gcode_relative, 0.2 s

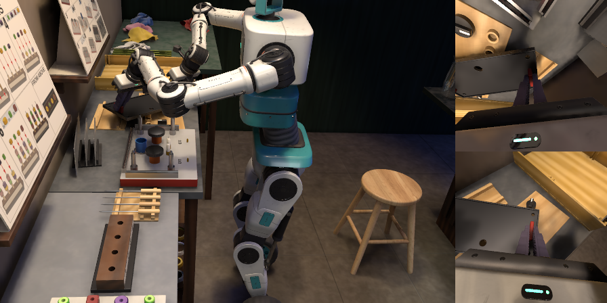R 426 -231 64, 49 -35 -79, -66 -75 -7, 10. L 586 -50 81, 43 -30 -85, 66 75 7, 10. Base. Camera 219 1464 806, -3 -86 -51, -100 0 7

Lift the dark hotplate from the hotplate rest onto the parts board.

T1 G91 G1 X-23.5 Y8.4 Z-0.7 A0.4 B-0.2 C-6.9 S0.0
T2 G91 G1 X-1.0 Y-13.0 Z2.3 A0.7 B-0.3 C-7.3 S0.0
